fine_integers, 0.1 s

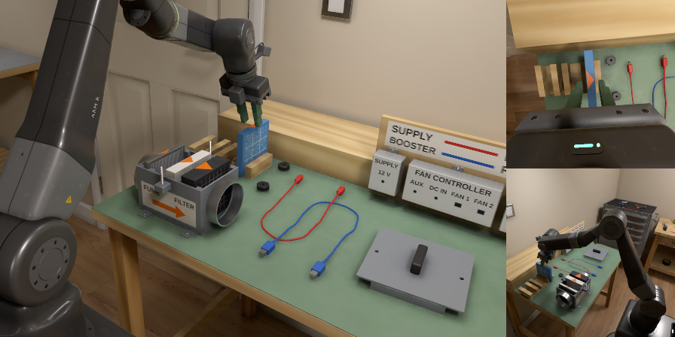R 713 59 144, 34 0 -94, 1 -100 0, 30. Base. Camera -202 -552 588, 74 48 -47, 56 -82 4
71321,5925,14427,-30955,-208,-5348,2972,0,0,0

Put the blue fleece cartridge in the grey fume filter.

71922,5974,12638,-30950,-206,-5356,2972,3,-4,2
